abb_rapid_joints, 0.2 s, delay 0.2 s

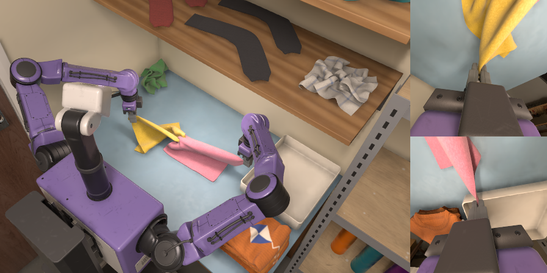R joints 127 31 46 89 -33 -86 -22, 553 -197 116, 0 -2 -100, 100 -5 0, 2. L joints 152 55 23 116 -41 -82 8, 447 306 106, 0 0 -100, -80 -61 0, 8. Torso joints 641. Base. Camera -197 -507 1189, 53 37 -76, 61 -79 4
T_ROB_R: MoveAbsJ [127.1,31.4,46.0,89.0,-32.9,-85.6,-22.2], vmax, fine, tool0;
T_ROB_R: g_MoveTo 2.4;
T_ROB_L: MoveAbsJ [152.3,54.7,23.3,115.9,-41.2,-81.9,7.6], vmax, fine, tool0;
T_ROB_L: g_MoveTo 8.0;
Set_torso [641.3];
Set_base [0.0,0.0,0.0];

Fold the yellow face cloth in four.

T_ROB_R: MoveAbsJ [127.0,32.4,45.8,88.7,-33.2,-86.0,-23.0], vmax, fine, tool0;
T_ROB_R: g_MoveTo 1.9;
T_ROB_L: MoveAbsJ [154.2,56.6,21.4,116.0,-41.6,-83.3,6.7], vmax, fine, tool0;
T_ROB_L: g_MoveTo 7.7;
